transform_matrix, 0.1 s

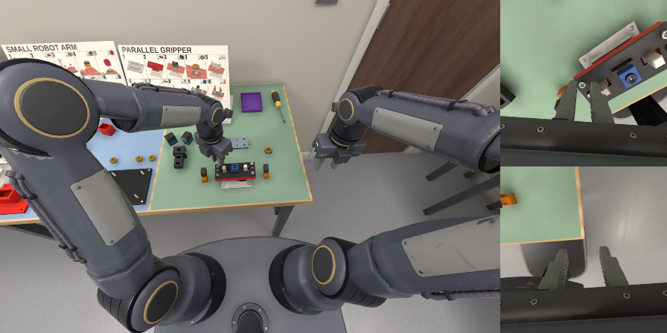R 337 -249 172, 0 0 -100, 0 -100 0, 40. L 429 78 98, 0 0 -100, -64 -77 0, 16. Base. Head -4 58. Camera 41 -5 670, 53 -4 -85, -7 -100 0
right matrix: 1.000 0.004 0.000 0.337 0.004 -1.000 0.003 -0.249 0.000 -0.003 -1.000 0.172; gripper: 0.040
left matrix: 0.769 -0.640 0.001 0.429 -0.640 -0.769 -0.003 0.078 0.003 0.002 -1.000 0.098; gripper: 0.016
base: 0.000 0.000 0.000
head: -0.071 1.014

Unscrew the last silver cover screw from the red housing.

right matrix: 1.000 0.004 -0.001 0.337 0.004 -1.000 0.002 -0.249 -0.001 -0.002 -1.000 0.172
left matrix: 0.533 -0.846 -0.001 0.428 -0.846 -0.533 -0.004 0.078 0.003 0.003 -1.000 0.080
